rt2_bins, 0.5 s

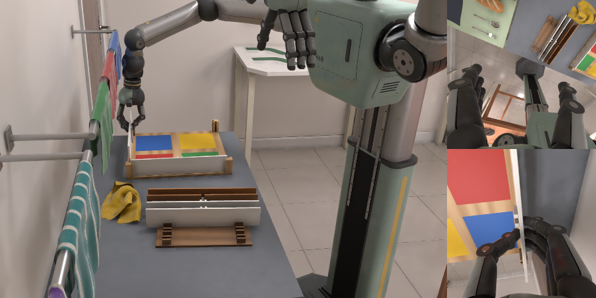R 560 -553 111, 10 -3 -100, 94 -32 10, 0, tips 0 -9 144, 23 8 146, 0 9 146, -23 9 146. L 444 195 552, 0 0 -100, 0 -100 0, 126, tips 0 76 145, 23 -74 147, 0 -74 147, -23 -74 147. Base. Camera 993 1001 800, -42 -79 -44, -89 45 3

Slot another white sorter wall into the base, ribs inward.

0 127 128 125 128 128 128 255 128 128 128 128 128 128 128 128 128 128 128 128 128 128 128 128 128 128 0 128 128 128 128 128 128 128 128 128 128 128 128 128 128 128
